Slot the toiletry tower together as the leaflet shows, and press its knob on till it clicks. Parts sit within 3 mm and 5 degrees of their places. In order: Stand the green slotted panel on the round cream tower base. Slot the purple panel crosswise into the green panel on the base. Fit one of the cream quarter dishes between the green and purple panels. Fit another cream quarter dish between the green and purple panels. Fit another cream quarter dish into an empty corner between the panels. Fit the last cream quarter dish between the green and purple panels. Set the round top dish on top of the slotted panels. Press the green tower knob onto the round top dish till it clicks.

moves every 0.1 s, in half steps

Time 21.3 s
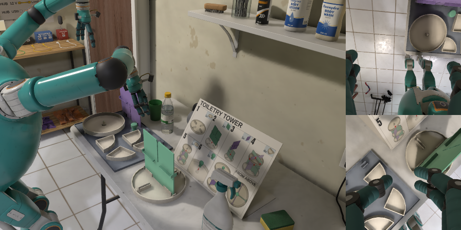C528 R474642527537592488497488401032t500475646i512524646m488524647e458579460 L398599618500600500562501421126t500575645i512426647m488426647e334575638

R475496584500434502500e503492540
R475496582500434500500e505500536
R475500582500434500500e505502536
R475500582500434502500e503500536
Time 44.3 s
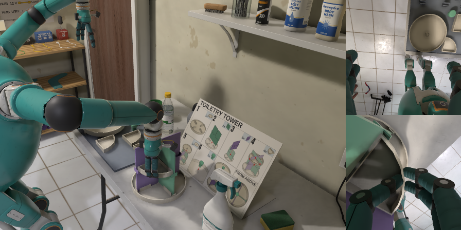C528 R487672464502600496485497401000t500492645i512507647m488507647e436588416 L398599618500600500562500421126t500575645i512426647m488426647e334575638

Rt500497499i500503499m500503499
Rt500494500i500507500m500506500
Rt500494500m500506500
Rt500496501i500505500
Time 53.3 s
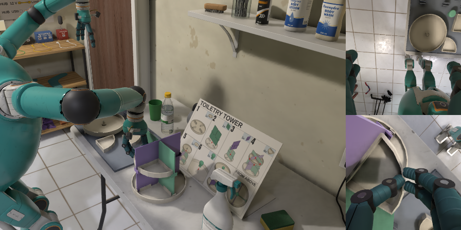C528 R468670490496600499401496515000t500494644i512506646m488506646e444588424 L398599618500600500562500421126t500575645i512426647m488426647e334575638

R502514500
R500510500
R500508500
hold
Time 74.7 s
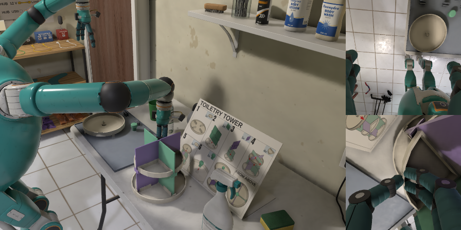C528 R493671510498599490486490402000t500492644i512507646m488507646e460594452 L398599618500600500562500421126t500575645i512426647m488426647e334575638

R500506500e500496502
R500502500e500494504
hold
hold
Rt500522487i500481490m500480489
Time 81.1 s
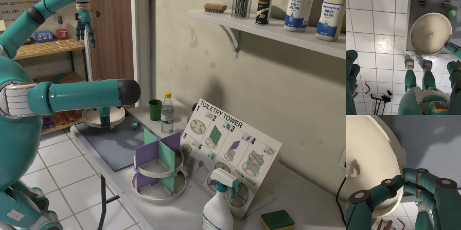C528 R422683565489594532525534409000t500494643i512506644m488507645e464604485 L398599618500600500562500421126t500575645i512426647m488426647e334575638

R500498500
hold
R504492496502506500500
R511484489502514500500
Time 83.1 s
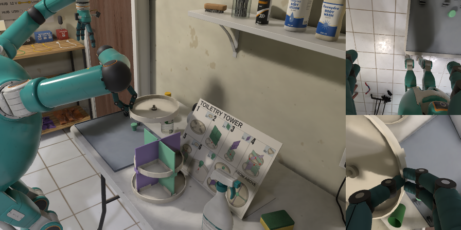C528 R456645536531595502405531494000t500494643i512506644m488506645e460582463 L398599618500600500562500421126t500575645i512426647m488426647e334575638

R545462462500566500500
R547466460500566498500
R549474458498566498500
R551480456498564500500
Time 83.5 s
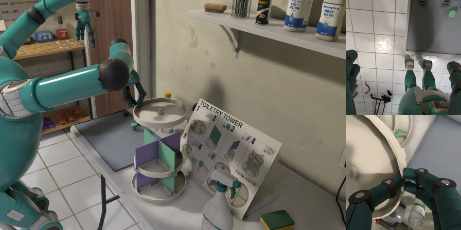C528 R468637526526595485416530545000t500494643i512506644m488506645e459580461 L398599618500600500562500421126t500575645i512426647m488426647e334575638

R550486454500564500500
R552492452500566500500
R550498454500564500500e497500488
R545504458498560500500i500480488e497498492
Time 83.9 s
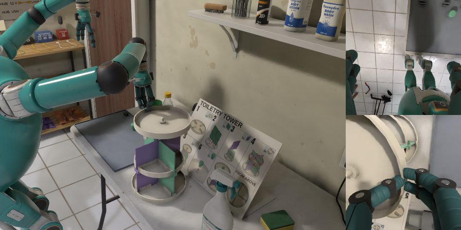C528 R479636516515596475446529579000t500494643i512505644m488506645e458581457 L398599618500600500562501421126t500575645i512426647m488426647e334575638

R533508467498550498500
R522510478500540498500
R513510489500528498500
R504506498498516498500
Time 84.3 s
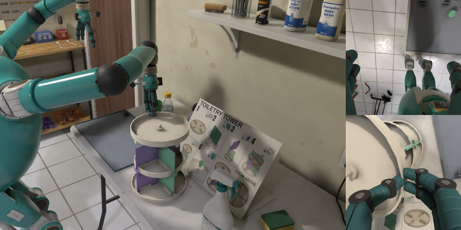C528 R483638512508596472468529590000t500494643i512505644m488506645e458582456 L398599618500600500562501421126t500575645i512426647m488426647e334575638

R500502500
R500500500498502500500
hold
hold
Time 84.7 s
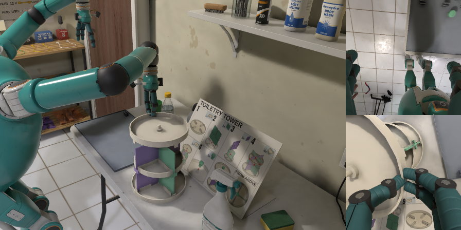C528 R483639512507596471471529591000t500494643i512505644m488506645e458582457 L398599618500600500562501421126t500575645i512426647m488426647e334575638

R498510500500500500500
R498522500502502500500
R500520500
R500512500
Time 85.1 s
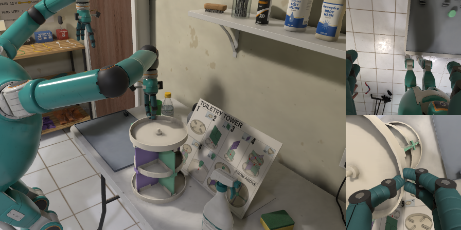C528 R483642512506596473471528592000t500494643i512505644m488506645e458583456 L398599618500600500562501421126t500575645i512426647m488426647e334575638

R500512500500500500500
R500516500
R500516500
R500516500
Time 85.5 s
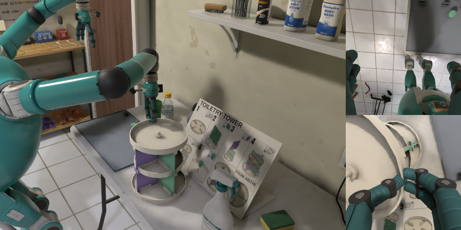C528 R483646512506596473471527592000t500494643i512505644m488506645e459584456 L398599618500600500562501421126t500575645i512426647m488426647e334575638

R500514500
R498510502
hold
hold
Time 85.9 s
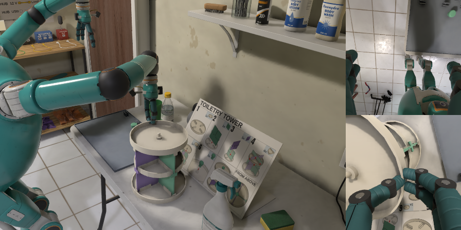C528 R483647512506596473471528592000t500494643i512505644m488506645e459585456 L398599618500600500562500421126t500575645i512426647m488426647e334575638

R500500500
hold
R500500500500500500500t500520488i500485492m500484491
Rt500507497i500495498m500494498
Rt500499500i500501500m500501500
Rt500498500i500502500m500502500
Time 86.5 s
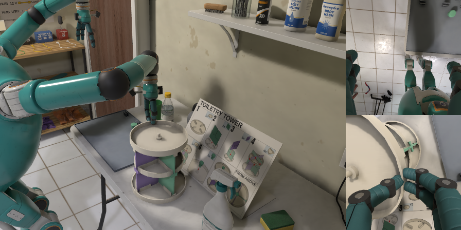C528 R483647512506596473471527592000t500492643i512506644m488507645e459585456 L398599618500600500562500421126t500575645i512426647m488426647e334575638

Rt500497500i500503500m500504500
Rt500497500i500504500m500504500
Rt500492501i500509501m500508501
Rt500492501i500508501m500507501
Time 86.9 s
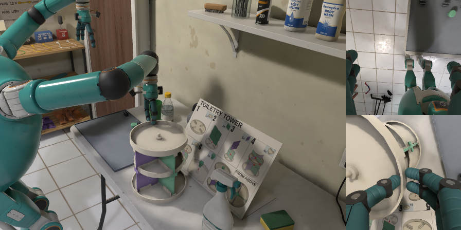C528 R483647512506596473471528592006t500488644i512510644m488511645e459585456 L398599618500600500562501421126t500575645i512426647m488426647e334575638

Rt500494501i500507502m500506501
Rt500497501
Rt500495501i500505501m500505501
R500490500
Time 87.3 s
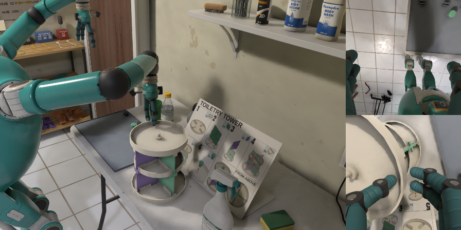C528 R483647512506596473471528592021t500480645i512518646m488518646e459585456 L398599618500600500562500421126t500575645i512426647m488426647e334575638

R500478502
R495464512504496500500i500502500
R488460529506492501500
R479480558508490503500
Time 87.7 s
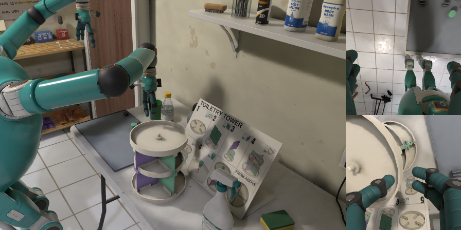C528 R481641515507597476469525592025t500478645i512521646m488520647e459583457 L398599618500600500562501421126t500575645i512426647m488426647e334575638

R469504587508490503500t500496500i500504500m500504500
R464520597508490501500t500487500i500512500m500513500e512502573
R464528599508490501500t500486500i500514500m500514500e508502574
R464536595508488501500t500490500
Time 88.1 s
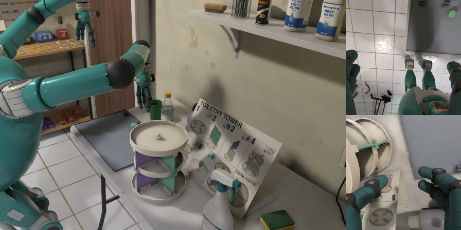C528 R473645537506598483460518590048t500466646i512532647m488532647e461583471 L398599618500600500562501421126t500575645i512426647m488426647e334575638

R465546591508488503500i500505500
R467550589508490503500i500502500
R467556587508490503500
R469558585508490501500
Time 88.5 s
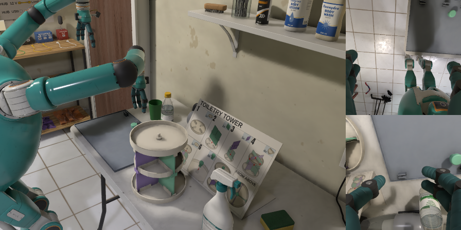C528 R466656556505599488453513587053t500464646i512535646m488535647e462589487 L398599618500600501562501421126t500575645i512426647m488426647e334575638

R467560585510490503500
R467560585508490503500
R469558583508490503500
R469560581508488503500
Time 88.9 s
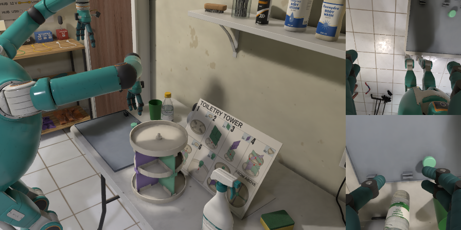C528 R458669575502600494447506584053t500464646i512535646m488535647e459597502 L398599618500600501562501421126t500575645i512426647m488426647e334575638

R474560572508490501500
R479558556508492501500
R485552539506492501500
R494536521504494502500
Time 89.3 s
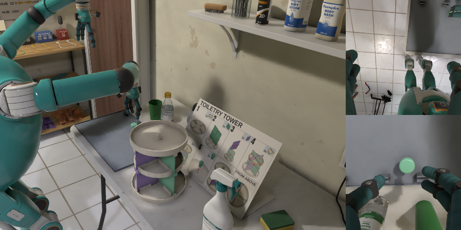C528 R454681586501600499441502581053t500464646i512535646m488535647e455606513 L398599618500600500562501421126t500575645i512426647m488426647e334575638

R497526510504496502500
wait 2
R500500500
hold
R500502500
